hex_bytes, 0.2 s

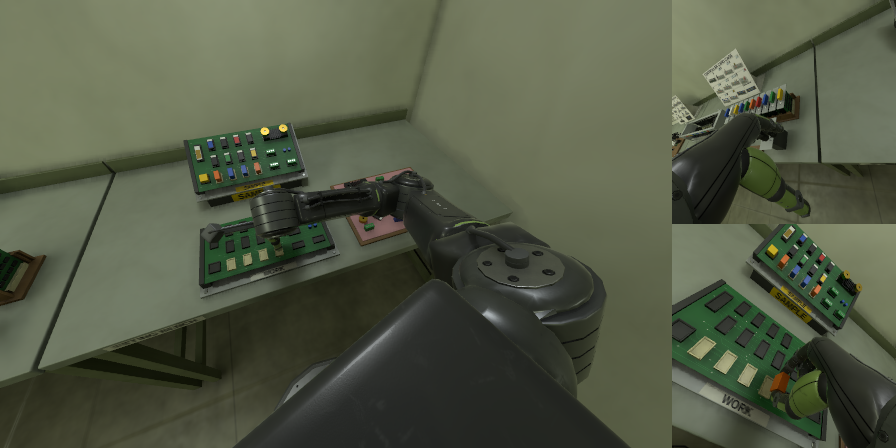R -146 459 321, 0 100 -3, -34 2 94, 11, tips 15 29 124, 15 67 125, 7 45 62, -10 43 56, -22 41 51. L -551 263 33, 1 100 0, 74 -1 -67, 96, tips 15 12 123, 21 -106 124, 4 -106 125, -13 -107 122, -28 -104 102. Base. Head -36 51. Camera 524, 0 77 63, 100 0 0

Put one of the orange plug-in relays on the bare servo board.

80E7FE84C7FA7F9814FFF80080080080080080080080080080080080080080080080D8097F9800800800000800800800800800800800800800800800800800800800800800800800800
